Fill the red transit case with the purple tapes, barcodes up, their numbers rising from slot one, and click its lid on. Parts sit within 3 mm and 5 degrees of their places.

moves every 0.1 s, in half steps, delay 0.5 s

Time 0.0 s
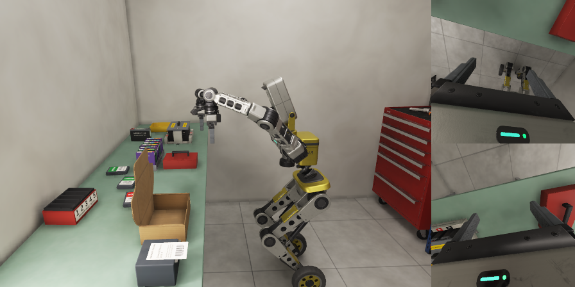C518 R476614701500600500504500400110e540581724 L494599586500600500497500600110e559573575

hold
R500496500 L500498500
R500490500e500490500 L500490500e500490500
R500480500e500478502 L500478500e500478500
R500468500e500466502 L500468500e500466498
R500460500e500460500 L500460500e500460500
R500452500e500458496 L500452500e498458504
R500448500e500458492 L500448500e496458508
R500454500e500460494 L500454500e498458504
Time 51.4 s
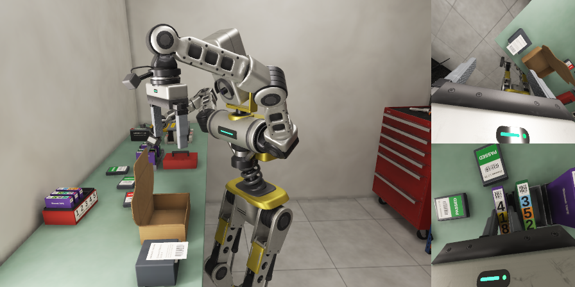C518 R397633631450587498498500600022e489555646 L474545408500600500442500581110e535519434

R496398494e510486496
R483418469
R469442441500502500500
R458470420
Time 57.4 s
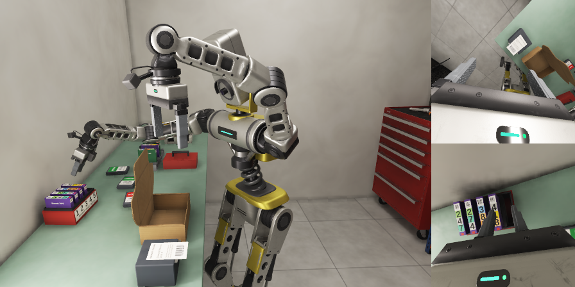C518 R350616539450587503505500600035e421590594 L474545408500600500442500581110e535519434

R536500596
R536500596
R536500596500498500500
R536498596
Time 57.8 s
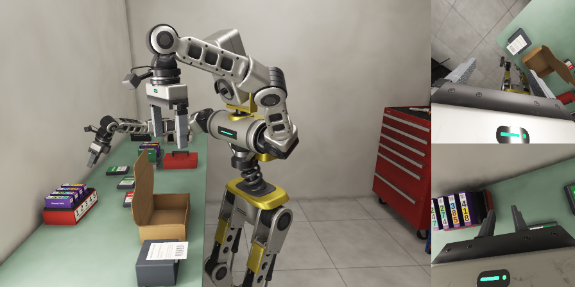C518 R358616561450586502504500600035e431585617 L474545408500600500442500581110e535519434

R537498598
R537500598500498498500
R537498598
R536498596500498500500e569462515
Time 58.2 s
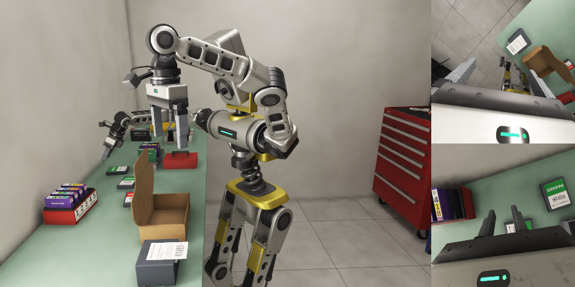C518 R366616582450587502503500600035e447566633 L474545408500600500442500581110e535519434

R536500596e567478515
R536500596
R537500598
R537500598502498500500
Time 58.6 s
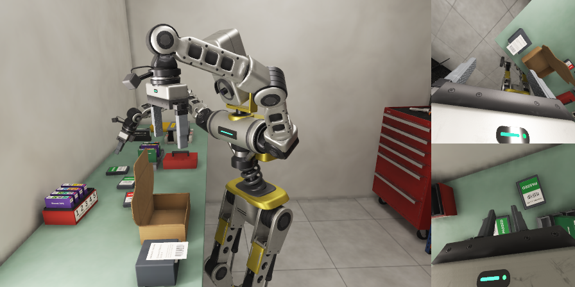C518 R374616604450587501501500600035e464549639 L474545408500600500442500581110e535519434

R536500596
R536498596500498500500
R536500596
R536506596500498498500
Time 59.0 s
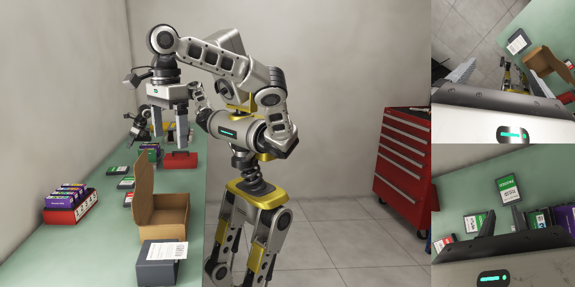C518 R382616625450587500501500600035e478545641 L474545408500600500442500581110e535519434

R534514589e529536511
R523530561502498500500
R511540532
R503530512
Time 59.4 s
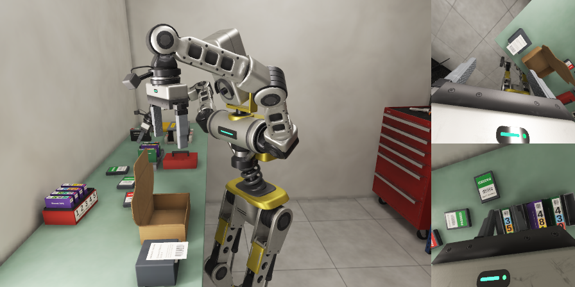C518 R390616647450586500500500600035e488548644 L474545408500600500442500581110e535519434

hold
R500502500
hold
hold
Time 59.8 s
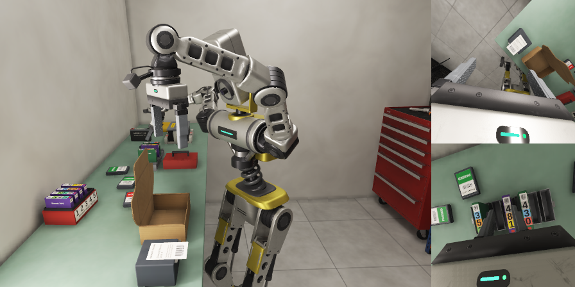C518 R396620663450587499498500600035e491555646 L474545408500600500442500581110e535519434

R500520500
R502540500
R500546502
R500540502
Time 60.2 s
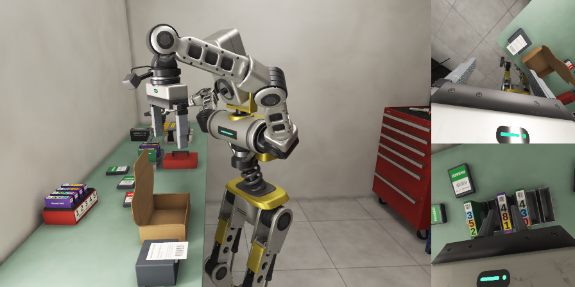C518 R397623664450587499498500600035e491555646 L474545408500600500442500581110e535519434

R500524500
hold
hold
R500500500500500500478
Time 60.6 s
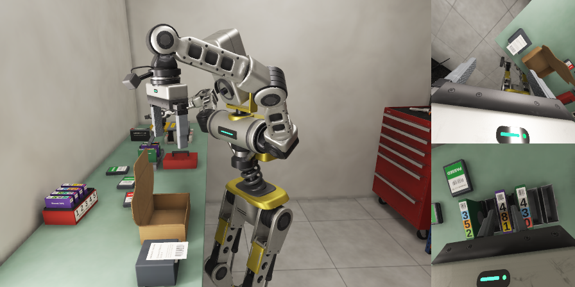C518 R397630664450587499498500600035e490557646 L474545408500600500442500581110e535519434

hold
hold
hold
hold
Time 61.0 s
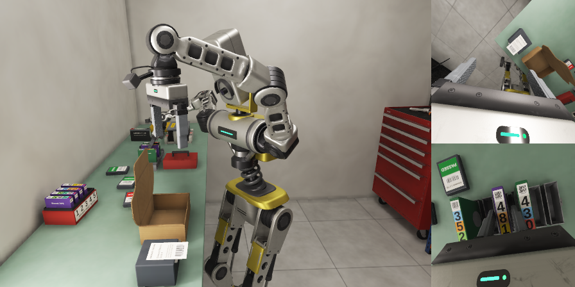C518 R397633664450587499498500600035e489559646 L474545408500600500442500581110e535519434

hold
R500468500
R500434500
R502406500e520476495
R500392500
R498388498
R495396488
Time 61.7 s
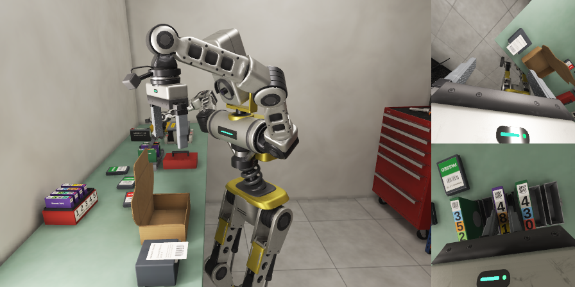C518 R397633664450587499498500600021e489558646 L474545408500600500442500581110e535519434

R484422459
R469452425
R460478406500502500500
R459494400
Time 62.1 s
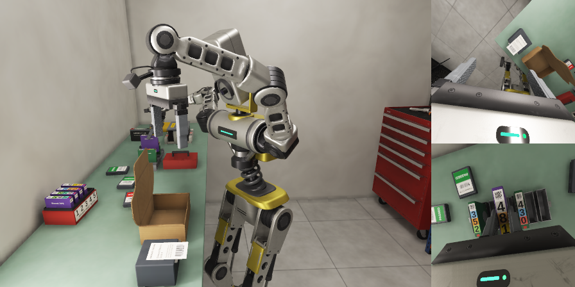C518 R397611664450587499498500600021e493551645 L474545408500600500442500581110e535519434

R459500398e461480490
R459498398498502500500e455484488
R459498398e447482484
R459500400500502502500e443486483
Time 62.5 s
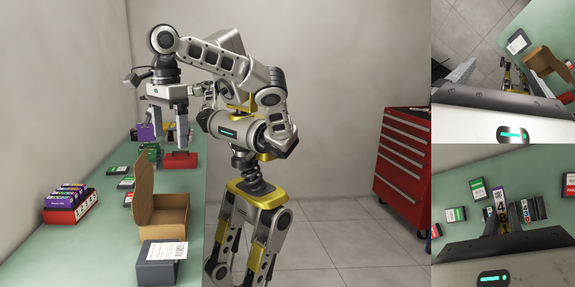C518 R392597652450587500499500600021e490543642 L474545408500600500442500581110e535519434

R459500400500502502500
R459498398
R459498398
R459498400500502500500
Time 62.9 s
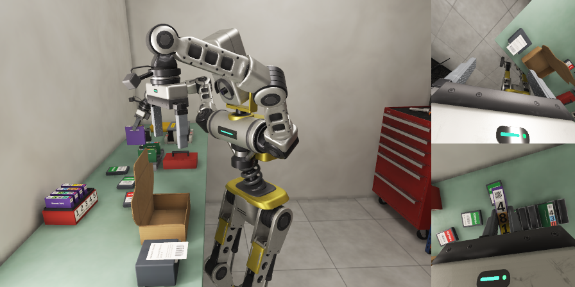C518 R383596630451587500500500600021e479538638 L474545408500600500442500581110e535519434

R459498400
R459496400498502502500
R461496402498502502500
R462496406
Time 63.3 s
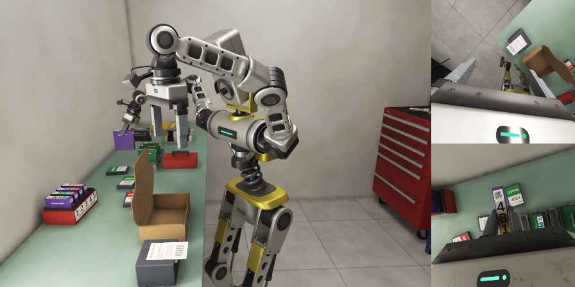C518 R374597607450587501501499600021e465537634 L474545408500600500442500581110e535519434

R462496404
R459494398498500502500
R459494394500502502500
R459496394
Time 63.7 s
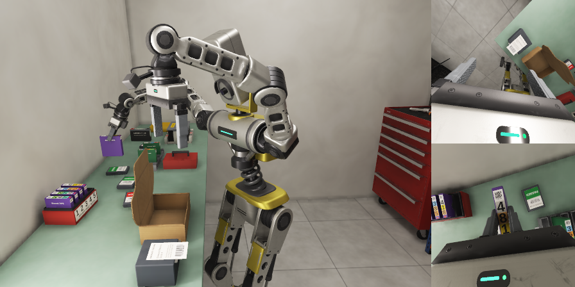C518 R365597586450587502504499600021e448540625 L474545408500600500442500581110e535519434

R459498394
R459500396498500502500e458510404
R466528415e462528424
R477564443e469534441
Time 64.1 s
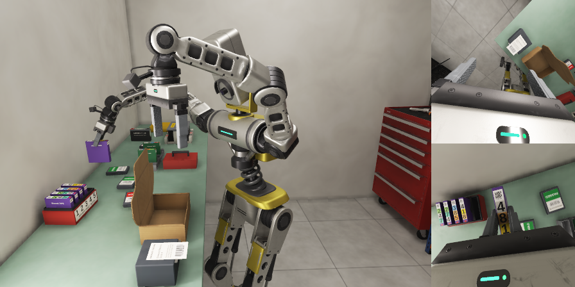C518 R356597564451587503505500600021e436533606 L474545408500600499442500581110e535519434

R487574469e478530463
R495560488
R500536498500500500500
R502514500
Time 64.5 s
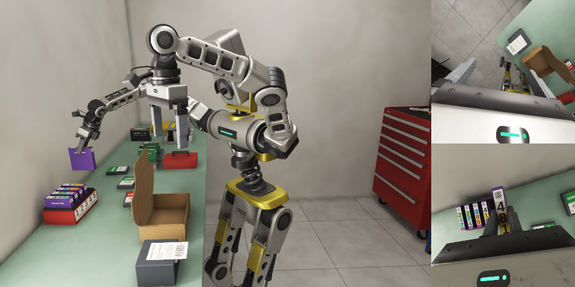C518 R348598542450587503506500600021e427535586 L474545408500600500442500581110e535519434

hold
hold
hold
R500498500
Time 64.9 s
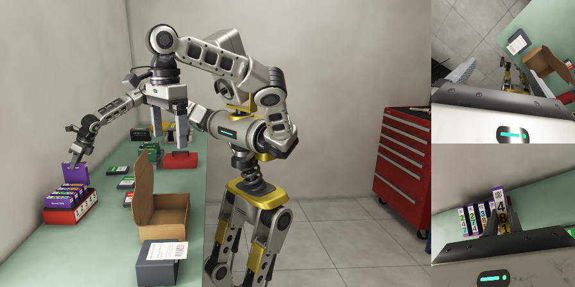C518 R345613537450587503506500600021e423541580 L474545408500600500442500581110e535519434

hold
R500504500
R502510500
R502516500
R500518498
R500530500
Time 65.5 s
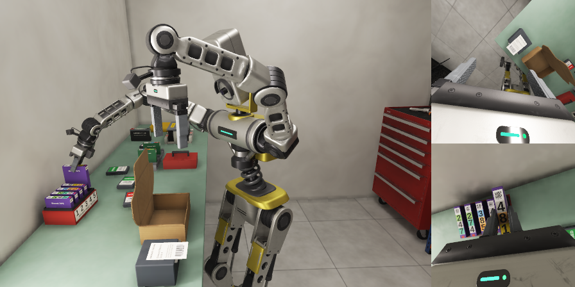C518 R345614537450587503506500600021e423541580 L474545408500600500442500581110e535519434

R500544500
R500566502
R498586502
R498588502
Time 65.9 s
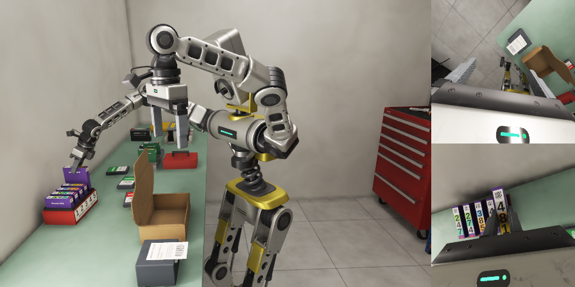C518 R346617537450587503506500600021e422542579 L474545408500600500442500581110e535519434

R500582502
R500560502
R500538502
hold
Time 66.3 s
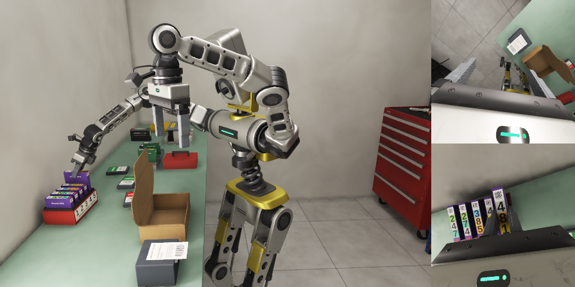C518 R346624536449586504507500600022e421545577 L475545408500600500442500581110e535519434

hold
R500518502
R500504502502498498510
R500500502502498498505
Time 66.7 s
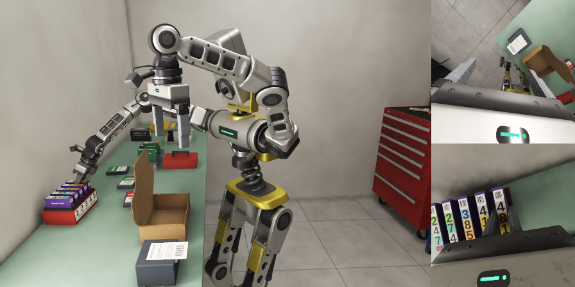C518 R345633536449586503507501600022e419549575 L475545408499600500442500581110e535519434

R500496500
R500472500
R502444502e509478520
R513426513500498496500
R523426531502496490519
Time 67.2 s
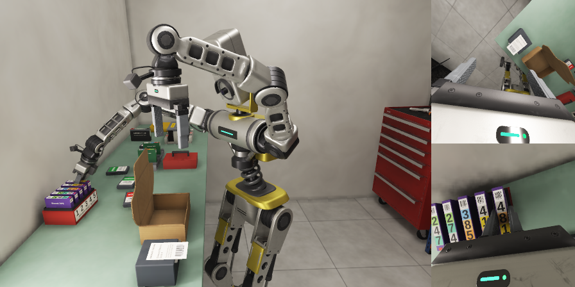C518 R345633536450586503506501600031e420548576 L474546408500600500442500581110e535519434

R538448552501490484500
R553476572503486480500
R562490579503486476500
R562492579503486476500
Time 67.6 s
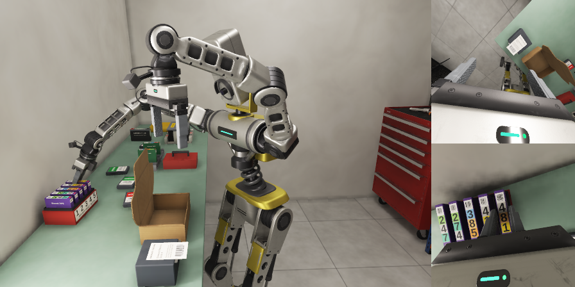C518 R346624537450587503506500600027e422543580 L474545407500600500442500581110e535519434

R562494581503486476500e532520587
R562494581503486476500e534528583
R562494581503486476500e536534576
R564494581505486476500e537540570
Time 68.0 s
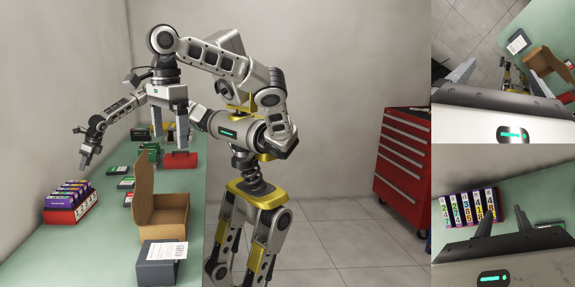C518 R355614550461592501498498600046e428540598 L474545408500600500442500581110e534519434

R564496583505486476500e537552566
R560496581503488476500e535566560
R549496566503490480500e524568543
R536498546503492486500e517546525
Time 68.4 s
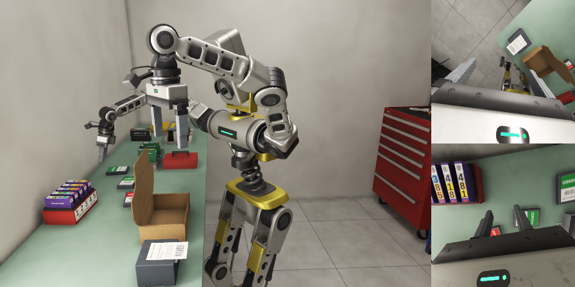C518 R369612567478598498486499599046e436545616 L474545408500600500442500581110e535519434

R519500525504496492500e511518512
hold
R502502504
hold
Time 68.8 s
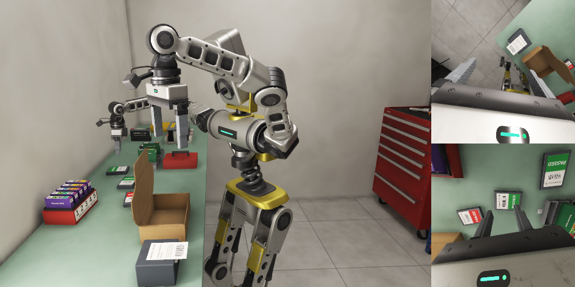C518 R382611584495600498476500597046e443559629 L474545408500600500442500581110e535519434

hold
B499500499
B492500493
B479500482
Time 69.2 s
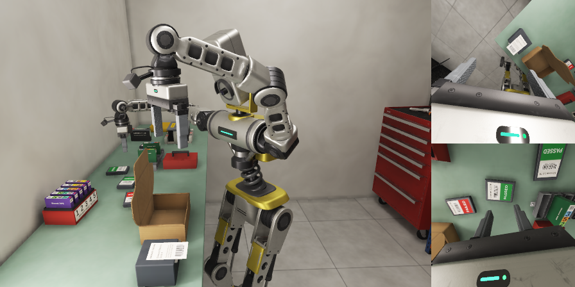C518 R386611588500600500473500596046e444562631 L474545408500600500442500581110e535519434

B464501469
R504498506 L504496508 B452502459
R504498506 B444502452
B442502449
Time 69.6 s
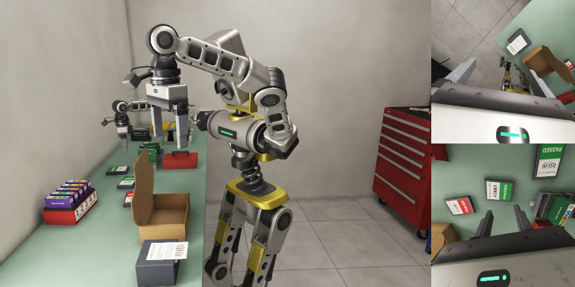C518 R387611590500600500474500597046e446562632 L473546408500600500442500582110e535519435

L500498500 B444503451
B450503456
B460502465
B473501476
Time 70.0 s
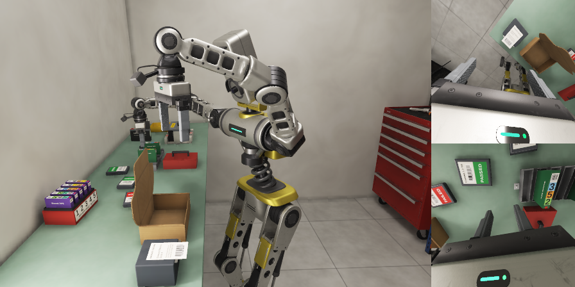C518 R411611618500600500486500599046e474562652 L476546427500600500452500588110e539519446

R496502498 L496504496 B488500489
R494502496
hold
hold
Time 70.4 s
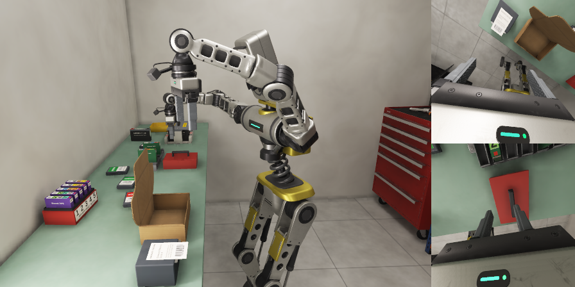C518 R443611646500600500499500600046e510562671 L481545448500600500465500594110e546519458

L504498502
R502500500
hold
hold
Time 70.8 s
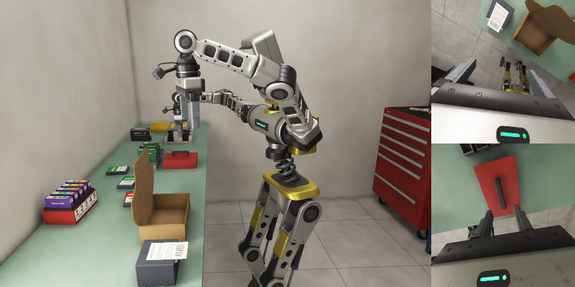C518 R446611648500600500501500600046e514562673 L481546450500600500466500594110e547519459

hold
R498520498
R494540496
R494558496
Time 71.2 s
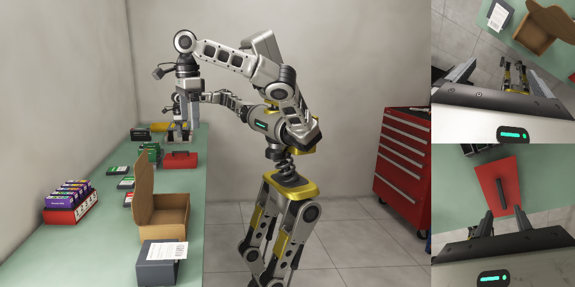C518 R447611648500600500501500600046e514562673 L481545450500600500466500594110e547519459

R494564496
R496554498
R498538500
R498520500
R500508500
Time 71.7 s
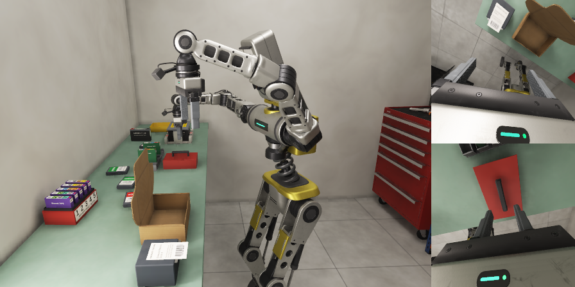C518 R446617648500600500501500600046e514565673 L482545450500600500466500594110e547519459

hold
hold
R500522500
R502544500
